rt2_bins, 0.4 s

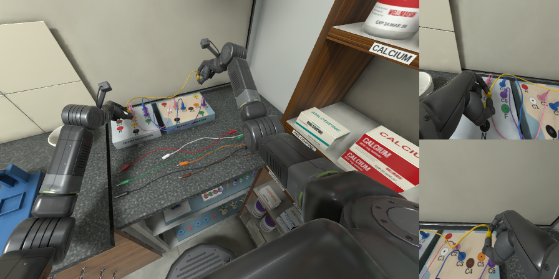R 728 -235 160, 17 54 -82, 97 -24 4, 2, tips 18 34 106, 20 57 108, 7 45 63, -10 42 56, -22 42 51. L 677 79 102, 27 -63 -73, -92 -39 0, 2, tips 16 -34 106, 18 -58 108, 6 -45 63, -10 -43 56, -22 -42 51. Base. Camera 73 -30 531, 61 -25 -75, -37 -93 1

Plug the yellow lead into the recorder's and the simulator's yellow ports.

0 145 127 105 154 129 120 255 128 128 128 128 128 128 128 128 128 128 128 128 128 128 128 129 128 115 128 128 128 255 128 128 128 128 128 128 128 128 128 128 128 128 128 128 128 128 128 128
